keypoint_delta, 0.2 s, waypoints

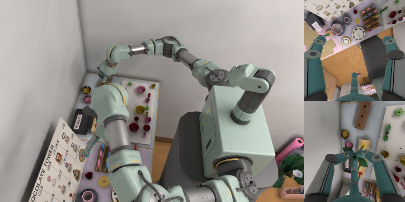R -147 1071 994, -29 94 20, 78 35 -51, 12, tips 0 -13 147, 12 7 146, -12 7 146. L -49 771 419, 0 100 0, 4 0 100, 142, tips 0 82 147, 71 -41 147, -71 -41 147. Base. Camera 1291, 9 78 62, 99 -11 0

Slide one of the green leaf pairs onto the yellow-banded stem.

R500525500509504494491496505t500502499i496498498m503497498 L500500500500499500500499500 B500500500
